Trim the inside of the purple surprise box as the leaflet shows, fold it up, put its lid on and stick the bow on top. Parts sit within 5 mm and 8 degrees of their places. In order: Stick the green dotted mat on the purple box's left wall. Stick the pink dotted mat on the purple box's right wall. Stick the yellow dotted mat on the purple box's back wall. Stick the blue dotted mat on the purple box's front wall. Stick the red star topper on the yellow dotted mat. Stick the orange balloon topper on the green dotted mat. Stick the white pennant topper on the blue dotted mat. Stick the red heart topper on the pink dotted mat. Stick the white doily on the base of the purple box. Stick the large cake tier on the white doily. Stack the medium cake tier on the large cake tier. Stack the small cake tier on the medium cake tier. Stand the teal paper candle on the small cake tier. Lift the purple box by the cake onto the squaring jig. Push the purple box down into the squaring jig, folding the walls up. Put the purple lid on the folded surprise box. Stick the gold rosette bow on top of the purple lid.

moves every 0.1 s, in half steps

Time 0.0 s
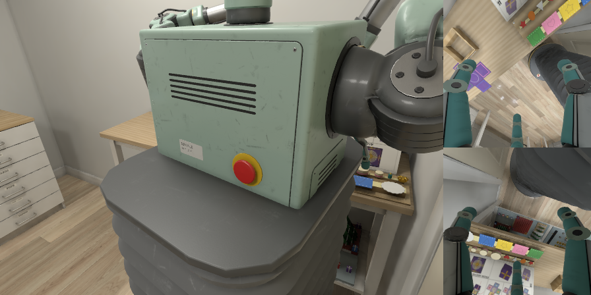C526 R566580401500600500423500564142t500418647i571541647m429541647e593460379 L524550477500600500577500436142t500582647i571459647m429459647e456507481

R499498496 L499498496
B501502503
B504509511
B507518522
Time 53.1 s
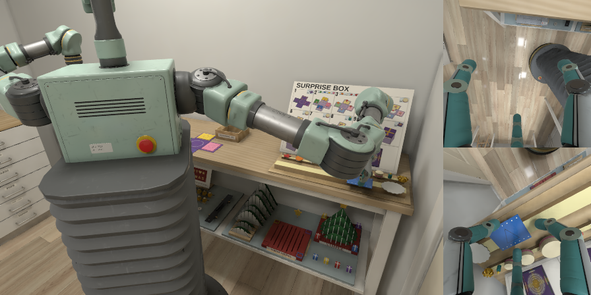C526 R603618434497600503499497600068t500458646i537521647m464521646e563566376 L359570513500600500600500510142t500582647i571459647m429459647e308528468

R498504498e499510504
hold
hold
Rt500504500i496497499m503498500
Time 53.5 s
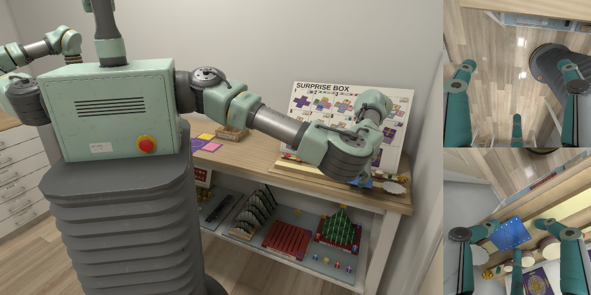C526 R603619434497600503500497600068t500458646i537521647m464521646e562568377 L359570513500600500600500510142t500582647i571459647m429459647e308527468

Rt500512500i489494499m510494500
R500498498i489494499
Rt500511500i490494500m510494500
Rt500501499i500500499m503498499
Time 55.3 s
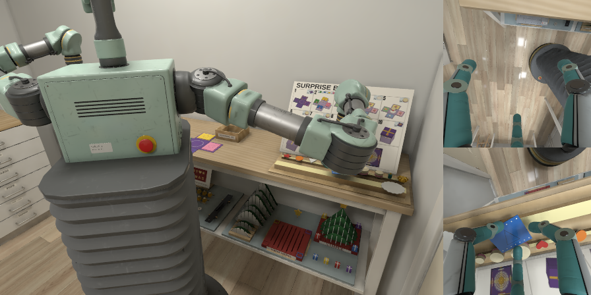C526 R590613444498600502471498596051t500466646i527515645m470519646e564564378 L359570513500600500600500510142t500582647i571459647m429459647e308528468

R431498545500456500500e513502523
R431498545500456500500e516500528
R433496547502456500500e516504532
R433496545502456500500
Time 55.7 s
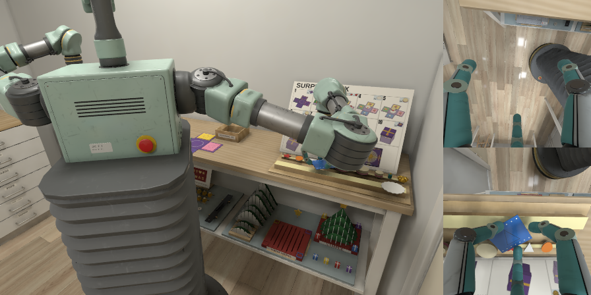C526 R578613453498600501445498583051t500466646i527515645m470519646e567564383 L359570513500600500600500510142t500582647i571459647m429459647e308528468

R433496545502456500500
R431498545500456500500
R433498547500456500500e523500555
R433498545500456498500
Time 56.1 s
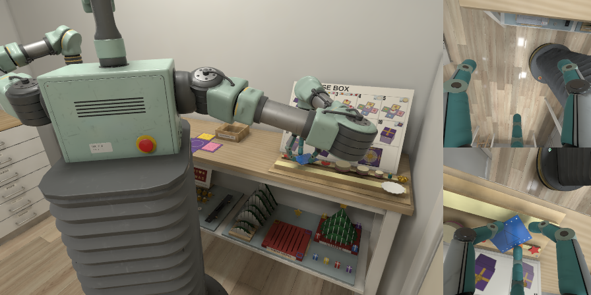C526 R565613462499600501423499564051t500466646i527515645m470519646e571564390 L359570513500600500600500510142t500582647i571459647m429459647e308527468

R433496545500456498500
R433496545500456500500
R433498545500456500500e524488574
R433498545500456500500e520490580
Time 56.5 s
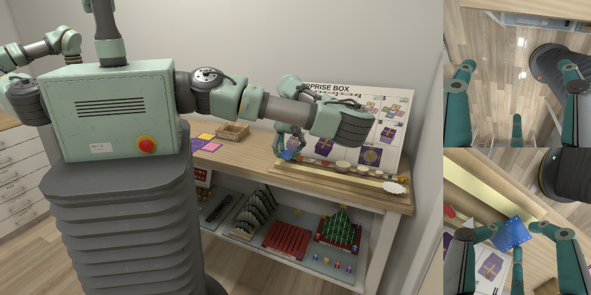C526 R554613470500600500409500542051t500466646i527515645m470519646e575561403 L359570513500600500600500510142t500582647i571459647m429459647e308528468

R433496545500456500500
R433496545500456500500
R433496545500456500500
R433496543500456500500e513438599
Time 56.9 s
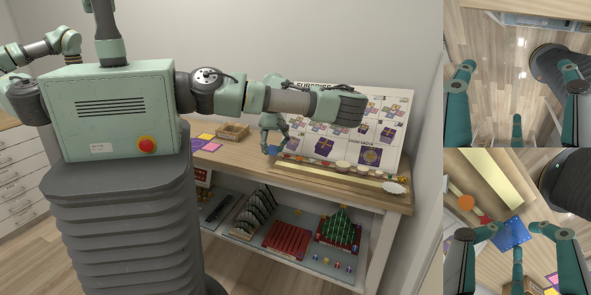C526 R541613480500600499401500511051t500466646i527515645m470519646e579556419 L359570513500600500600500510142t500582647i571459647m429459647e308528468

R433496543500456500500e506432606
R431498541500456500500e498436607
R430498539500456502500e488446608
R428496536500456502500e482452609
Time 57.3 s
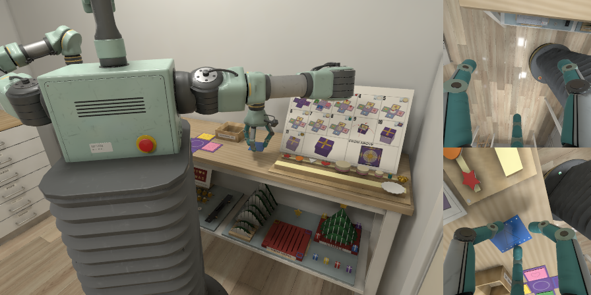C526 R528613488501600499402500482051t500466646i527515645m470519646e579544439 L359570513500600500600500510142t500582647i571459647m429459647e308528468

R428496534500456502500e475460606
R425498530500456500500
R425498528500456500500
R425498526500456500500
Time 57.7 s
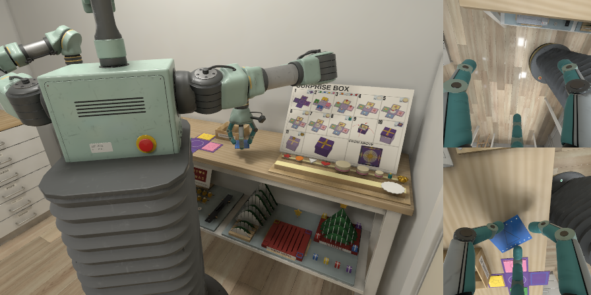C526 R514614494501600499411501455051t500466646i527515645m470519646e574537459 L359570513500600500600500510142t500582647i571459647m429459647e308527468

R424496522500456502500
R422496520500458502500
R422496518500456500500
R422498518500456500500
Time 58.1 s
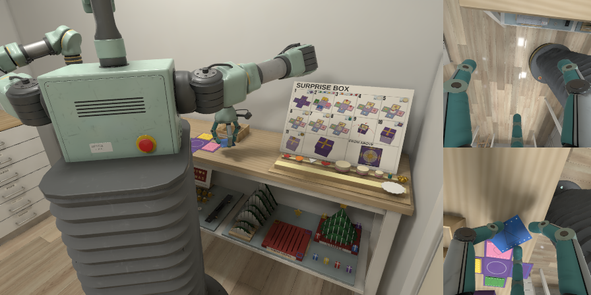C526 R501613498501600499425500434051t500466646i527515645m470519646e564534477 L359570513500600500600500510142t500582647i571459647m429459647e308527468

R422498518498456500500
R419498516498456502500
R419498516498456502500
R421502516500456500500
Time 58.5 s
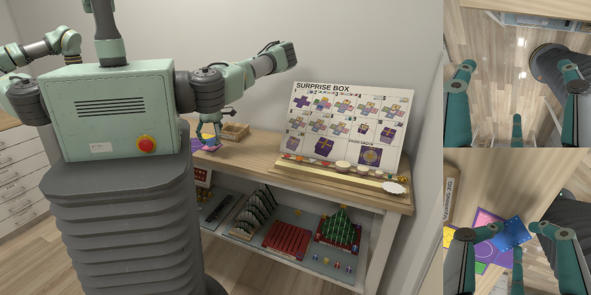C526 R484613503502600498450499414051t500466646i527515645m470519646e551532492 L359570513500600500600500510142t500582647i571459647m429459647e308527468

R423506516500458500500
R422510518500456500500
R422516518498456502500
R424522518498456502500
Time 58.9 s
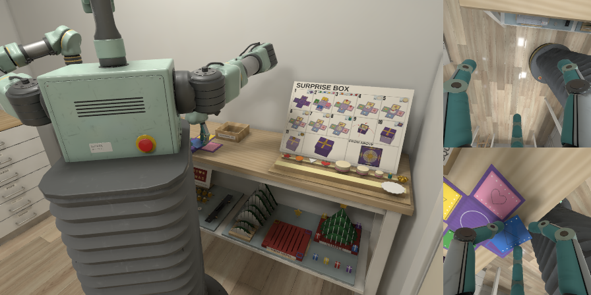C526 R470616506503600497476498403051t500466646i527515645m470519646e536534503 L359570513500600500600500510142t500582647i571459647m429459647e308527467

R429524515498460502500
R439524512500466500500
R457518508500476500500
R472512506500484502500
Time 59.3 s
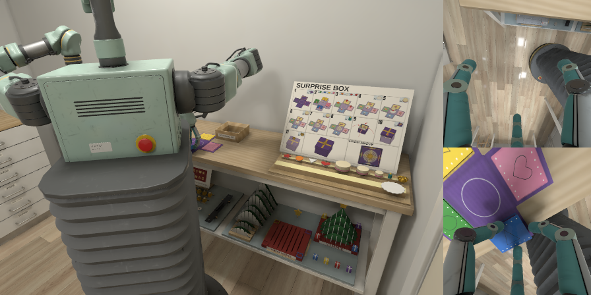C526 R459621509503600497497497400051t500466646i527515645m470519646e524538509 L359571513500600500600500510142t500582647i571459647m429459647e308527467

R488504504500492502500
hold
R502498498
hold
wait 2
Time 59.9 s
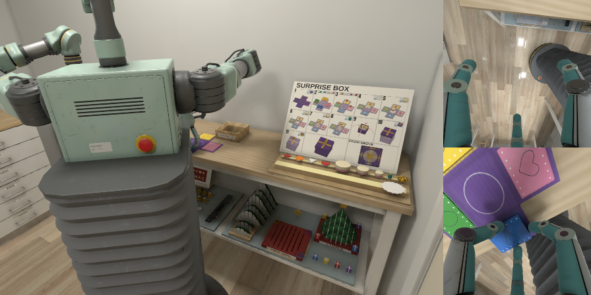C526 R458621509503600497499497400051t500466646i527515645m470519646e523539510 L359570513500600500600500510142t500582647i571459647m429459647e307527467

hold
R504498498
hold
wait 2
R502502498
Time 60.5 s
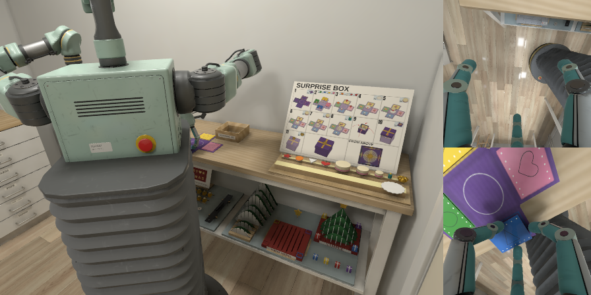C526 R458621509503600497499497400051t500466646i527515645m470519646e523539510 L359570513500600500600500510142t500582647i571459647m429459647e307527467

R502506498
R504510498
R504512498500502500500
R504512498
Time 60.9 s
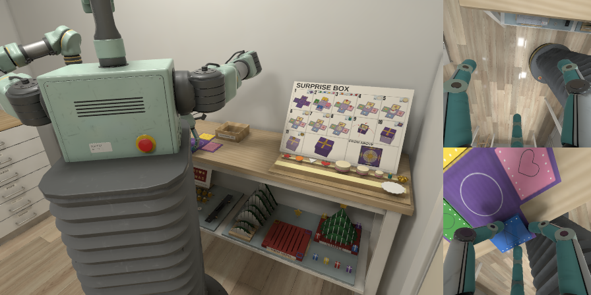C526 R458623509503600497499497400051t500466646i527515645m470519646e523541510 L359570513500600500600500510142t500582647i571459647m429459647e307527467

R502512498
R502510498
R502508498
hold
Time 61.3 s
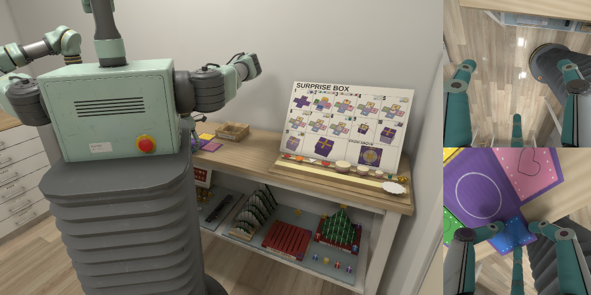C526 R459625509503600497498497400051t500466646i527515645m470519646e523542510 L359570513500600500600500510142t500582647i571459647m429459647e307527467

hold
hold
Rt500501500i501501500m502497499
Rt500497501i505503501m499499500
Rt500493500i508505501m495501500
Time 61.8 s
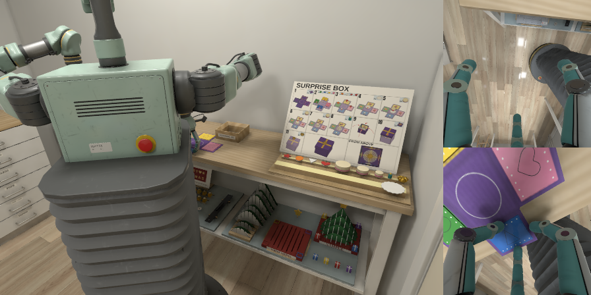C526 R459625509502600497498497400053t500466646i529517646m470519646e523542510 L359570513500600500600500510142t500582647i571459647m429459647e308528467

Rt500491501i509505501m494502501
Rt500491501m493503501
Rt500492501m493503501
Rt500492501i501501500m493503501
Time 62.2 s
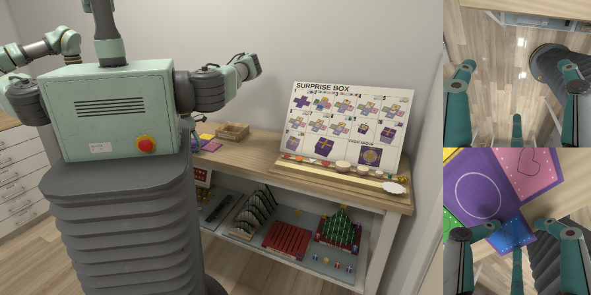C526 R459625509502600497498498400066t500459646i537521646m466520646e523542510 L359570512500600500600500510142t500582647i571459647m429459647e308528467

Rm493503501
R502500498t500494501
R500496498m494502501
R500492498
R500488498t500499500i499499500m499500500
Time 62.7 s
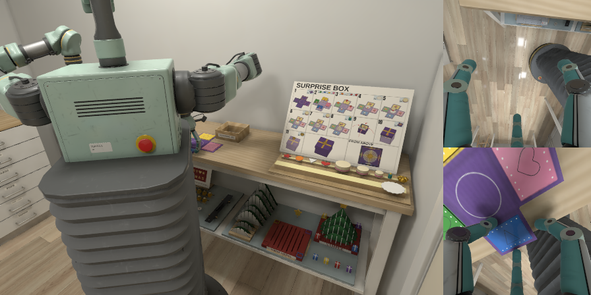C526 R458625509502600497498497400074t500453647i537521646m460522647e523542510 L359571513500600500600500510142t500582647i571459647m429459647e308528467

R502486498t500505499i496497499m507497499
hold
Rt500501500i500500501m502500500
Rt500501500i503502501
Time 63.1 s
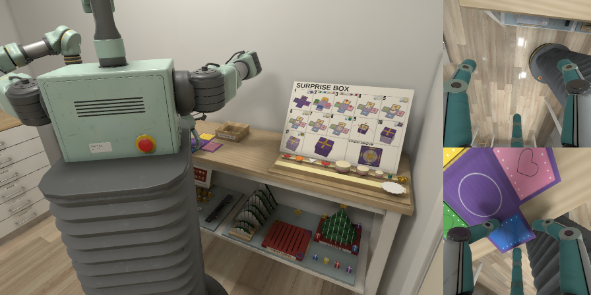C526 R458623509503600497498497400065t500457646i534519646m465520646e523541510 L359570512500600500600500510142t500582647i571459647m429459647e307527467

hold
Rt500501500
R502494498
R502490498
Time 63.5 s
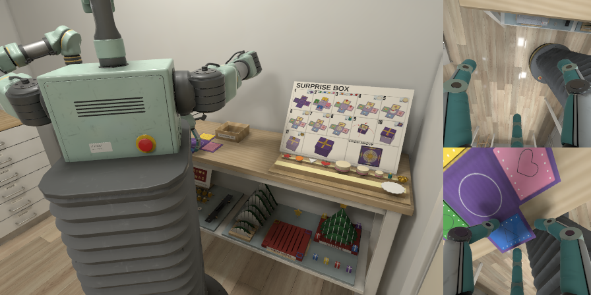C526 R459623509503600497498497400068t500458646i536521647m463521647e523541510 L359570513500600500600500510142t500582647i571459647m429459647e307527467

R502486498
R500486498
R500488498
hold
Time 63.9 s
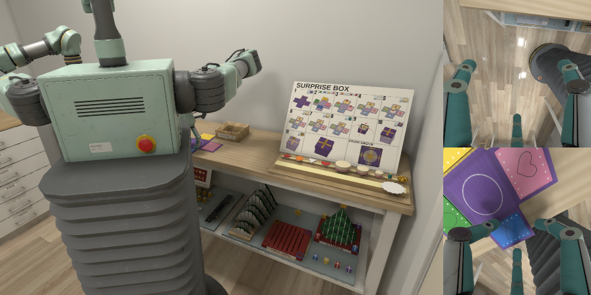C526 R458621509503600497498497400068t500458646i537521647m463521647e523539510 L359570513500600500600500510142t500582647i571459647m429459647e307527467

R502496498
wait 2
Rt500498501i502501500m498501500
Rt500490503i510506503m491505502
Rt500478504i520512503m478513503
Rt500467500i529517500m475515501
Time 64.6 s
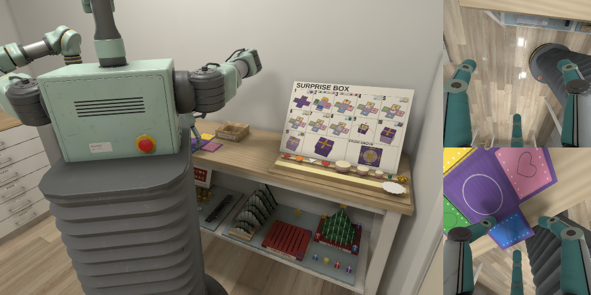C526 R458621509503600497498497400091t500446650i547527650m453527649e523539510 L359570513500600500600500510142t500582647i571459647m429459647e307527467

Rt500474498i521512498m476514498
Rm486508497
Rt500494498i507504498m492504498
hold
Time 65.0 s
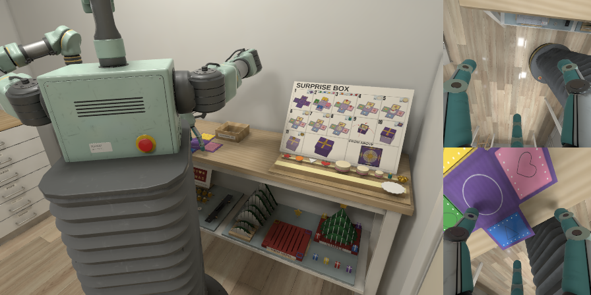C526 R458621509503600497498497400142t500420648i568539648m430540647e523539510 L359570513500600500600500510142t500582647i571459647m429459647e307527467

Rt500497499
Rt500497499
R504496498t500511500i493496500m508496500
R508494497502502500500t500513500i489494500m511494500
